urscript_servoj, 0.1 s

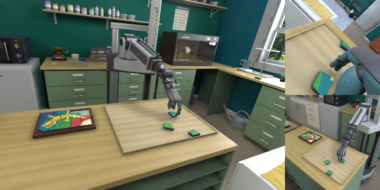R joints -35 74 13 -3 -37 5, 525 340 46, 0 -1 -100, 85 53 -1, 67, tips 15 6 122, 24 88 123, 7 88 123, -8 32 78, -18 32 70. Torso joints 703. Base. Camera 1405 136 490, -92 0 -38, -4 100 9
servoj([-0.6048, 1.2903, 0.013, -0.0597, -0.6524, 0.0852])
rq_move(71)
set_thumb([0.015, 0.006, 0.122])
set_index([0.024, 0.088, 0.123])
set_middle([0.007, 0.088, 0.123])
set_ring([-0.008, 0.032, 0.078])
set_little([-0.018, 0.032, 0.070])
set_torso([0.703])
set_base([0.000, 0.000, 0.0000])

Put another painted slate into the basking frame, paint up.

servoj([-0.6042, 1.2874, 0.012, -0.0593, -0.6497, 0.0846])
rq_move(75)
set_thumb([0.015, 0.008, 0.122])
set_middle([0.007, 0.086, 0.123])
set_ring([-0.008, 0.032, 0.077])
set_little([-0.018, 0.032, 0.071])
